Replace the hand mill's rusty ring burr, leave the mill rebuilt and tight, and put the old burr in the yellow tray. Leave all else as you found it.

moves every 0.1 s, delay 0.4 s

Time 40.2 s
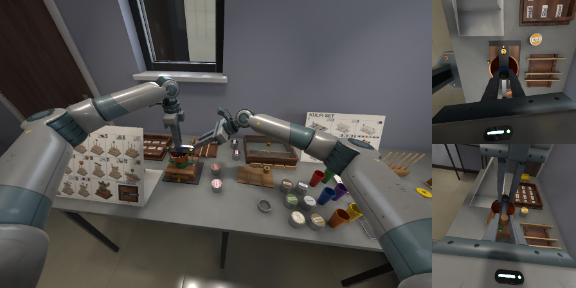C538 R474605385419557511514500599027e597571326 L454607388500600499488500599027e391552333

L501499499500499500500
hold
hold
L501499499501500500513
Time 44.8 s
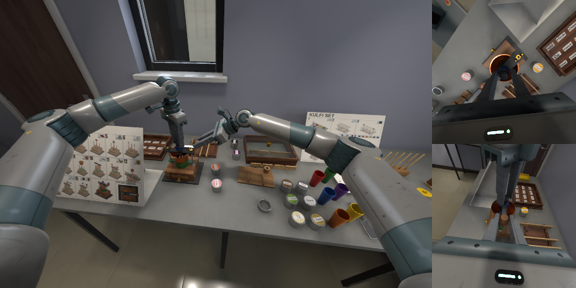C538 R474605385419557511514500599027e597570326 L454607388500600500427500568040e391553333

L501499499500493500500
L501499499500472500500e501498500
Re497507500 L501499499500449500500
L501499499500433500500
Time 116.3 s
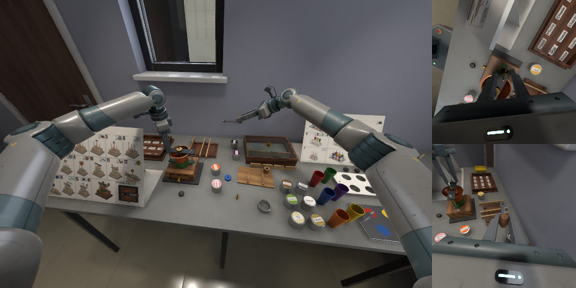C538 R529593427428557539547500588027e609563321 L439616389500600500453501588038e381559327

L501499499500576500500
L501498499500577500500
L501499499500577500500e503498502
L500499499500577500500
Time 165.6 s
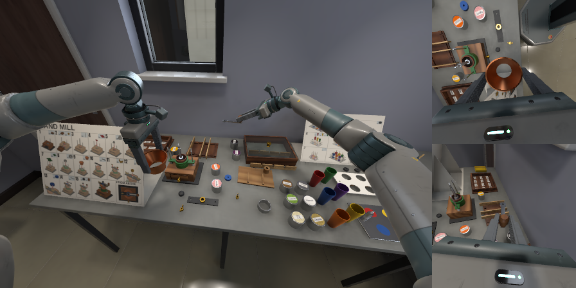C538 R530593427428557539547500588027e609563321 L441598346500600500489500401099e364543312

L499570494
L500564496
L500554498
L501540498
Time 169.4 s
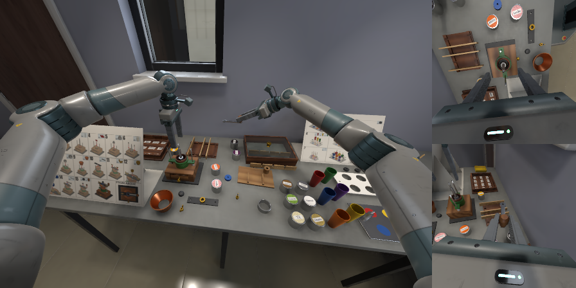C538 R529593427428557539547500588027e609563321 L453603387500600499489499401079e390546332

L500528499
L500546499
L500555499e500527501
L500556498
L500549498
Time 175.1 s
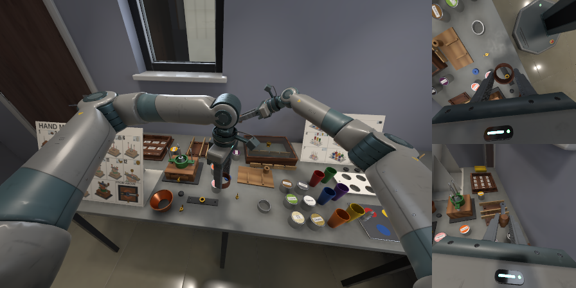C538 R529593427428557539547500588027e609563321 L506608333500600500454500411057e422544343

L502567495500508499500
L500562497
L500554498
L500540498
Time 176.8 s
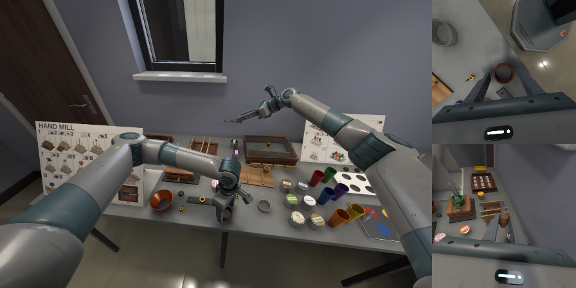C538 R529593427428557539547500588027e609563321 L510655328500600500441500419078e427577342

L537459505500485500500
L550470507500483500500
L558482508500483500500
L562491509500482500500
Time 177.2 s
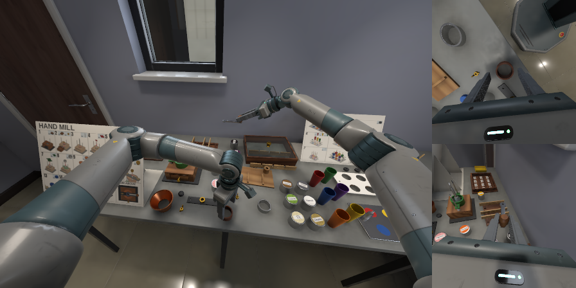C538 R529593427428557539547500588027e609563321 L512645329500600500443500418078e428571343

L563498509500482500500
L562505509500483500500
L557514508501483499500
L549521507501485499500
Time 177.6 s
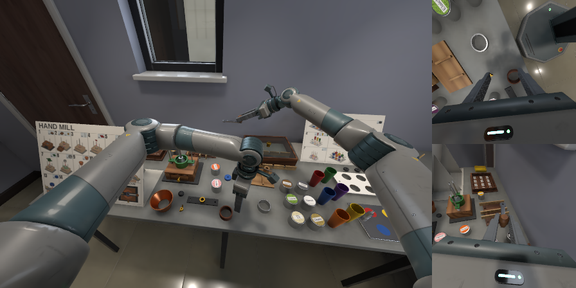C538 R529593427428557539547500588027e609563321 L527636331500600500459500409078e442565345

L534524505501488499500
L519523503501491499500e519513493
L508517501501494499500
L503511500501496499500
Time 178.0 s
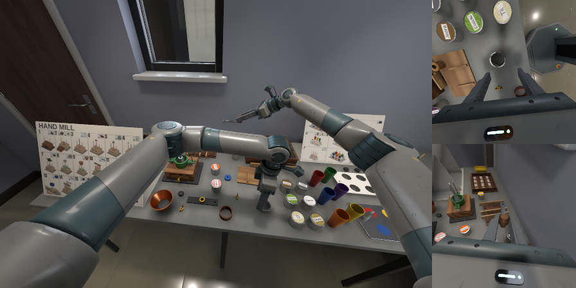C538 R529593427428557539547500588027e609563321 L547638335499600499478499403078e461566342

hold
hold
hold
hold
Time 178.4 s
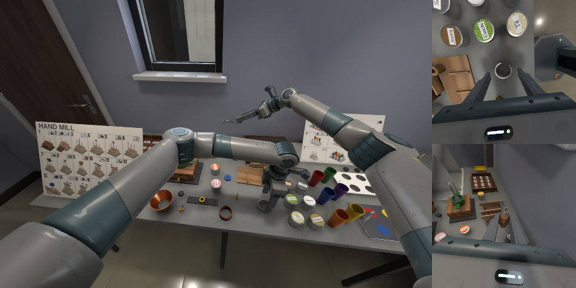C538 R529593427428557539547500588027e609563321 L554645336500600499488499401078e470571340

hold
hold
L498499499
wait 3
L497511500
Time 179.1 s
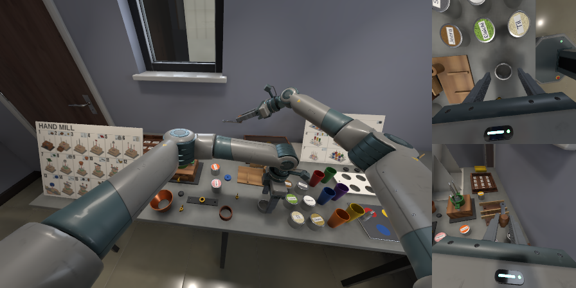C538 R529593427428557539547500588027e609563321 L554646336500600500489500401078e470571339

L496521501
L496526501
L497521501
L498513500
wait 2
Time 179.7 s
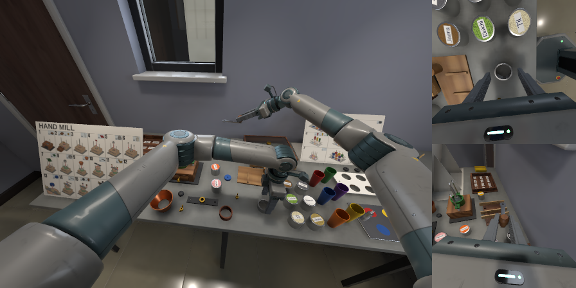C538 R529593427428557539547500588027e609563321 L554649336500600500489500401078e469573339

L499500499
L499500499500500500460
L499499499500500500460
L499499499500500500460
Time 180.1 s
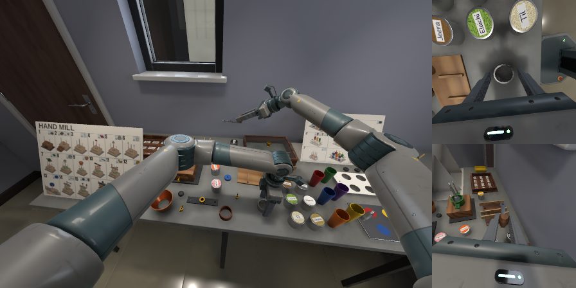C538 R529593427428557539547500588027e609563321 L553655336500600500489500401078e469577339

L499499499500500500490
L499499499500500500490
L499499499500500500490
hold
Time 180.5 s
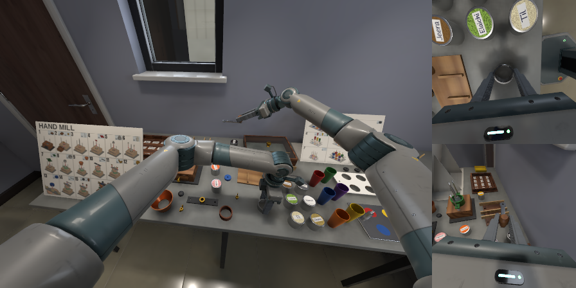C538 R529593427428557539547500588027e609563321 L553655336500600500489500401057e469577339

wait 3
L499488499
L499476499
L499459499
L499446499
L498435500e498461506
L496430500
L493427502
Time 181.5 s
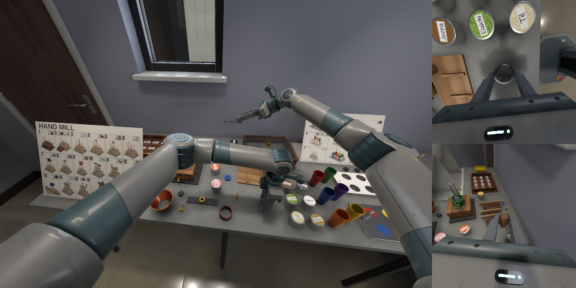C538 R529593427428557539547500588027e609563321 L553651336500600500489500401057e469576339

L489427503
L483429507
L477432511
L467438516e470465505
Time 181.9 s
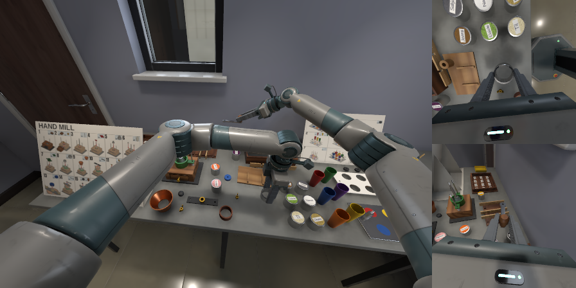C538 R529593427428557539547500588027e609563321 L553631337500600500489500401057e468564341

L458445519e462469505
L448457524e453475505
L442470528
L438482531
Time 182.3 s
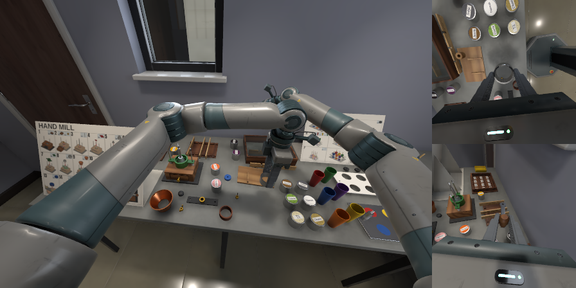C538 R529593427428557539547500588027e609563321 L548609340500600500489500401057e464551342

L436491531
L434496532
L433498532
L433498532
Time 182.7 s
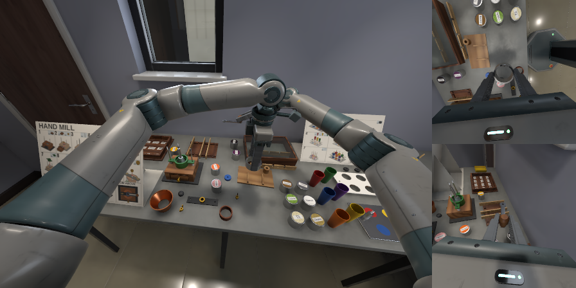C538 R529593427428557539547500588027e609563321 L532596348500600500489500401057e450542344

L434499531e445503492
L434499531
L434499532
L434498532
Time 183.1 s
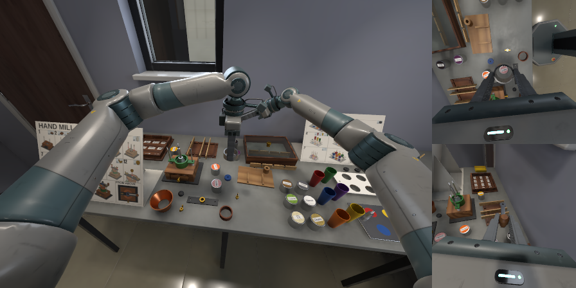C538 R529593427428557539547500588027e609563321 L511594358500600499489500401057e431543344

L435499532
L434499532
L435501532
L437504531e468505487
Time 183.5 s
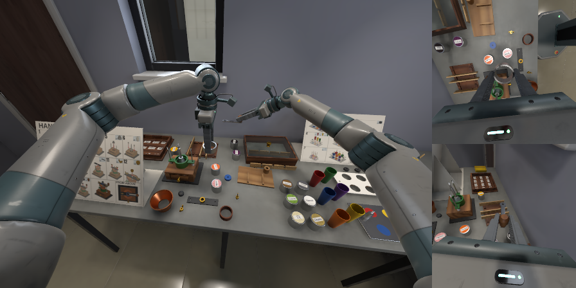C538 R529593427428557539547500588027e609563321 L490595369500600499489499401057e413544341

L441507528e471504487
L454510522
L468512515
L482510508
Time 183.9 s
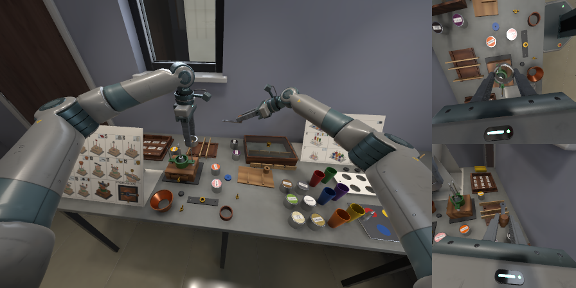C538 R529593427428557539547500588027e609563321 L469595380500600499489499401057e400546336

L490506504
hold
hold
hold
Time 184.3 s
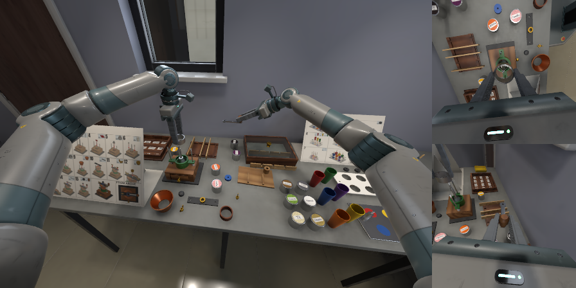C538 R530593427428557539547500588027e610563321 L455599387500600499489499401057e392547333

hold
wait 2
L502499498
hold
hold
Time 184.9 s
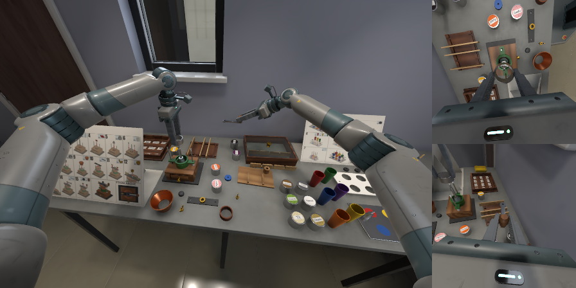C538 R529593427428557539547500588027e609563321 L453600388500600500489500401057e390548332

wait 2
L501510498
L501524498
L500537498
L500545498
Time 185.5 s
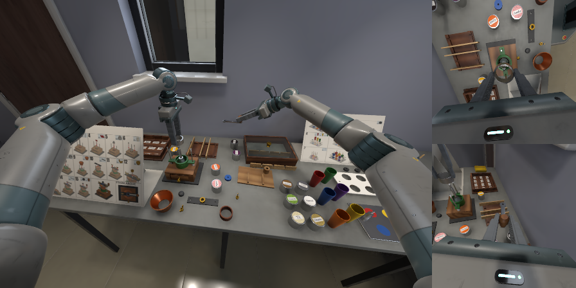C538 R529593427428557539547500588027e609563321 L453600388500600500489500401057e390549332

L500547498
L500547498
L500541498e500520499
L500532499
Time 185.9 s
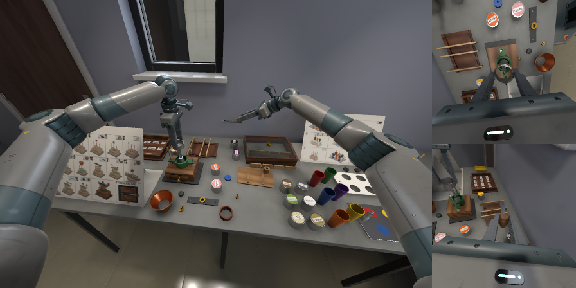C538 R529593427428557539547500588027e609563321 L453608388500600500489500401057e390552332

L500523499
L500516499
L500512499
L500510499
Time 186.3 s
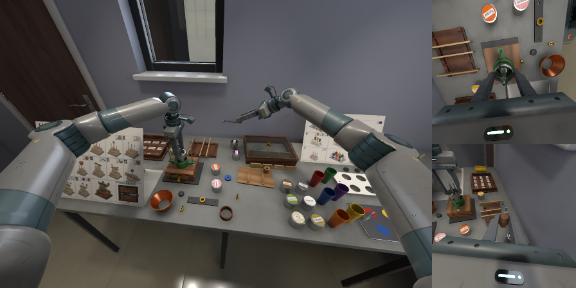C538 R529593427428557539547500588027e609563321 L453623387500600500489500401057e389560331

hold
L501503498
hold
hold
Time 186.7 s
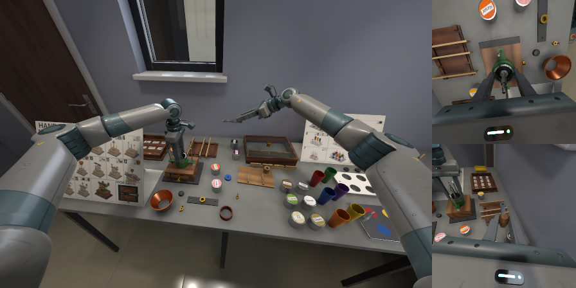C538 R529593427428557539547500588027e609563321 L453629388500600500489500401057e389563331

L500500499500500500520
L500500499
hold
hold
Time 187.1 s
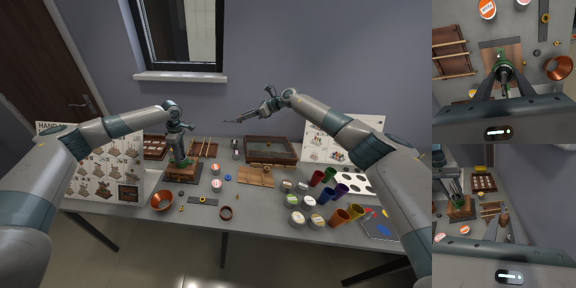C538 R529593427428557539547500588027e609563321 L453631388500600500489500401057e389564331

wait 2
L500483498
L500467499
L500450499
L500440499
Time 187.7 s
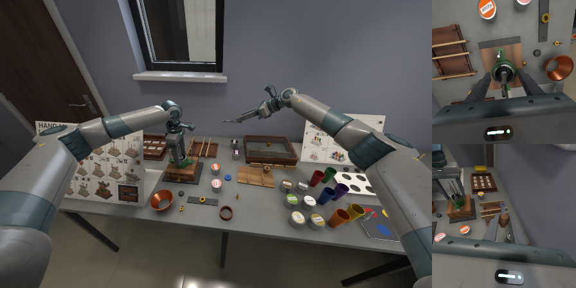C538 R529593427428557539547500588027e609563321 L453631388500600500489500401077e389564331

Re495501503 L500436498e506467504
L500435496
L495444480
L490457462500500500512
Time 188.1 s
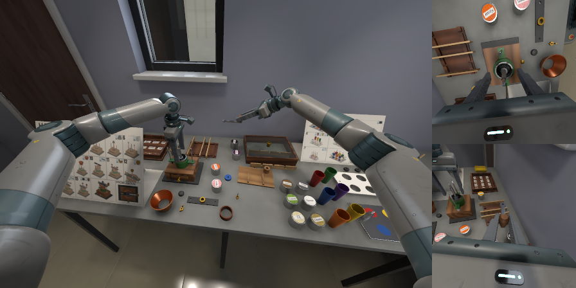C538 R529593427428557539547500588027e609563321 L453621388500600500489500401077e389560331

L484472446
L482484436500500500527
L480494432e462498473
L481503431499500500514
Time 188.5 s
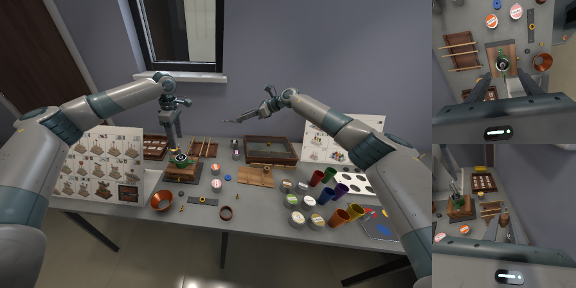C538 R529593427428557539547500588027e609563321 L452601385500600500489500401077e389550331

L482515434
L483528439
L486543448
L489553457
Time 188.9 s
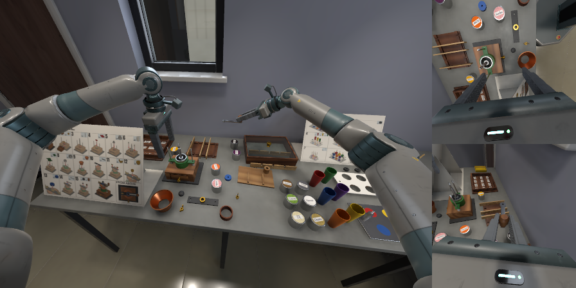C538 R529593427428557539547500588027e609563321 L447596366500600501489501401117e377548324

L492562467
L494565476499500500503
L496566483e493529490
L498563488
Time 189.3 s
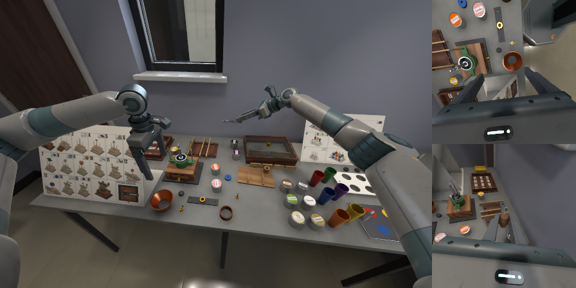C538 R530593427428557539547500588027e609563321 L442606347500600501489501401118e366551315

L499553492
L500540495
L500525497
L501514499
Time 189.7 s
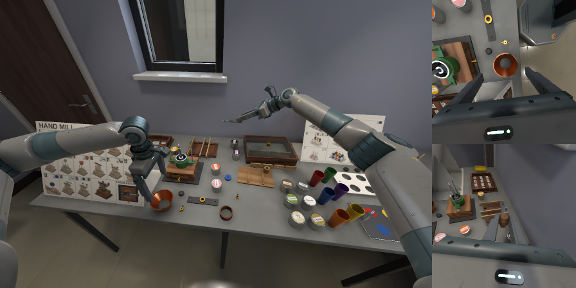C538 R530593427428557539547500588027e609563321 L440627340500600500489500401121e361561309

hold
L501502499
hold
hold
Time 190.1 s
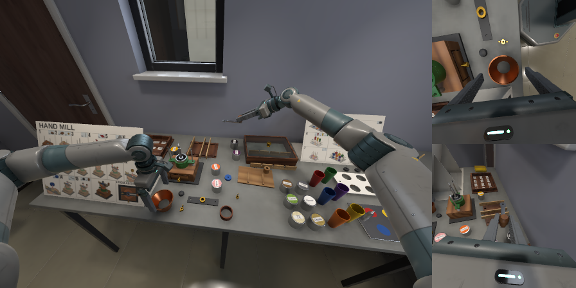C538 R530593427428557539547500588027e609563321 L439640338500600500489500401121e361568308

L500499499
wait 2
L500510499
L500519499
L500524499
L500520499
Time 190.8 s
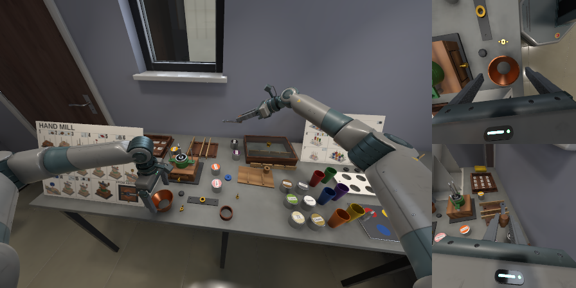C538 R530593427428557539547500588027e609563321 L439641339500600500489500401121e360569308

L501512499
L501505499
hold
hold
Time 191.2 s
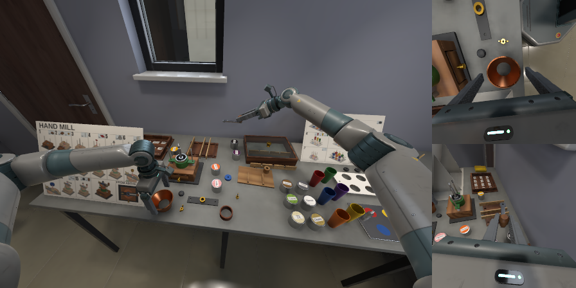C538 R530593427428557539547500588027e609563321 L439646339500600500489500401121e361571307

L500499499500500500460
L500499499500500500460
L500499499500500500460
L500499499500500500490
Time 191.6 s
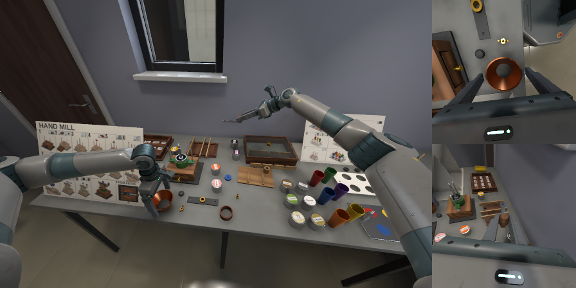C538 R529593427428557539547500588027e609563321 L439649339500600500489500401121e361573307

L500499499500500500490
L500499499500500500490
hold
hold
L501499499
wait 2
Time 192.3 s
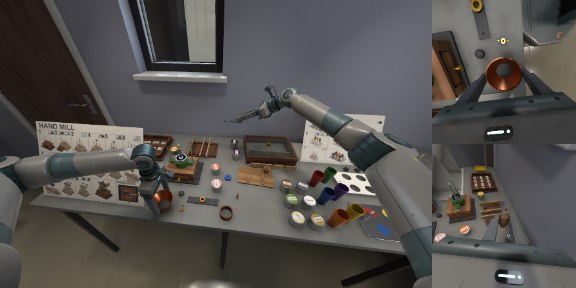C538 R530593427428557539547500588027e609563321 L439649339500600500489500401099e361573307

L501489499
L501477499
L500459499
L501445499
L500435500e500470505
L501430501e502465507
L502429504
L503428507
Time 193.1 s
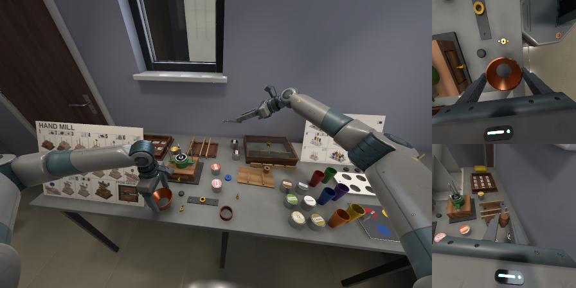C538 R529593427428557539547500588027e609563321 L439644339500600500489500401099e361570307

L505429513
L507431519
L510437529
L513444538e526468523
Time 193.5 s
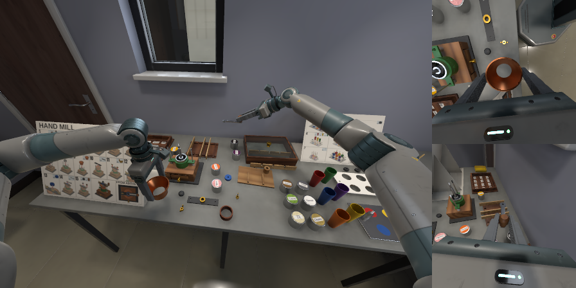C538 R530593427428557539547500588027e609563321 L439622339500600500489500401099e360560309

L516456549e531466525
L518469557e535473527
L520483563e539484529
L520493565
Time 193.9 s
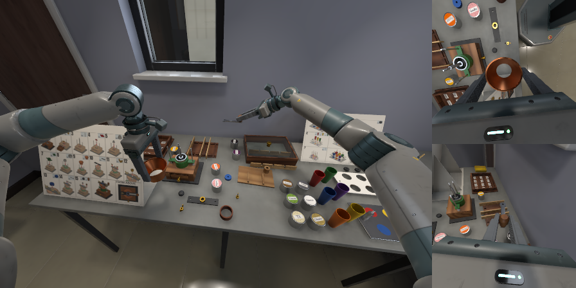C538 R530592427428557539547500588027e609563321 L441600345500600499489499401099e364550313

L520502565
L518507561
L515511547
L510513532
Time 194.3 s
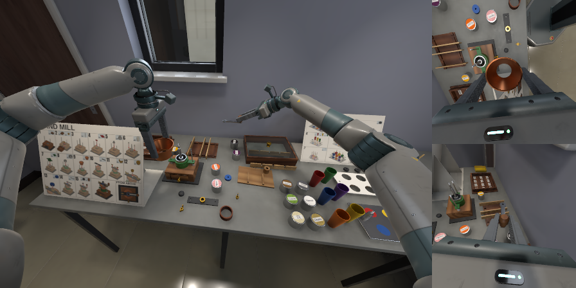C538 R529593427428557539547500588027e609563321 L446589363500600498489499401099e375541321

L506512517
L502509509
hold
hold
